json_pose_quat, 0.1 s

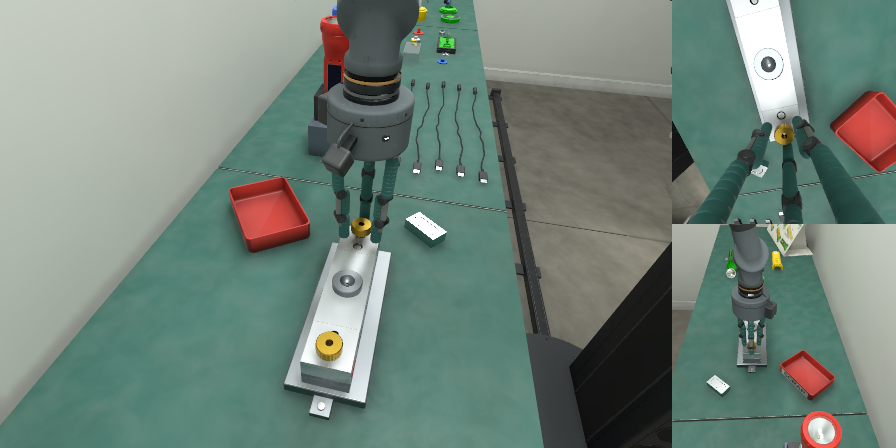R 528 137 86, -1 0 -100, 86 52 -1, 38. Camera 472 563 462, 16 -73 -66, -97 -24 2
{"arm": {"position": [0.528, 0.137, 0.086], "rotation": [0.005, -0.492, -0.870, 0.003], "gripper": 0.038}}

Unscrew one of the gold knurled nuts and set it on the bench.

{"arm": {"position": [0.529, 0.137, 0.086], "rotation": [0.000, -0.682, -0.731, 0.003]}}
